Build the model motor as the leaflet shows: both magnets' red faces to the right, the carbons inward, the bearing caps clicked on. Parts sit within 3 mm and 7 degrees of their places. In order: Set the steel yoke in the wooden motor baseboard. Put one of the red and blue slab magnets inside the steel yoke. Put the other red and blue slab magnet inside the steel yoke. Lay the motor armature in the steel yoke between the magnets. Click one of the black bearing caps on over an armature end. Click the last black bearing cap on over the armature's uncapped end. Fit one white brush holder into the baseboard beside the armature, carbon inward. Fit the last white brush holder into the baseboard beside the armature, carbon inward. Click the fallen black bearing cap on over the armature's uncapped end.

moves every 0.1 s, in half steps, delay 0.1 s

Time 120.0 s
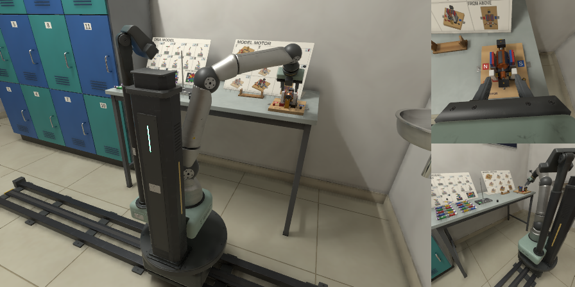C526 R590566542524576560593500463067e493546481

R490414475
R490424475
R491438476
R494454482
R496468491
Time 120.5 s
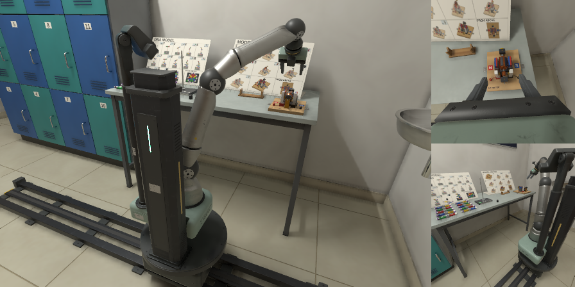C526 R587544535524576560593500463070e499548481

R498484496
hold
hold
hold
hold
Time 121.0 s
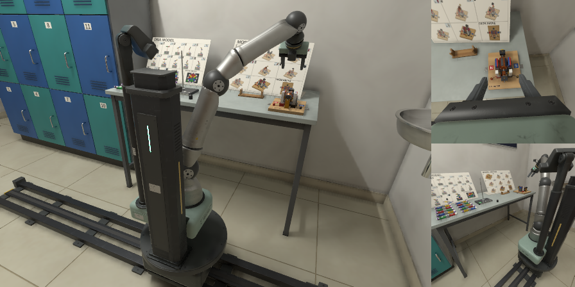C526 R586540534524576560593500463070e501549482

hold
hold
hold
hold
hold
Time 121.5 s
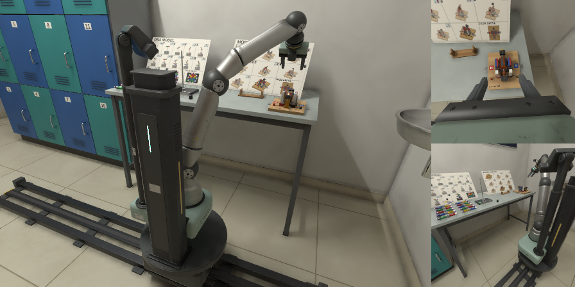C526 R586540534524576560593500463070e501549482

done
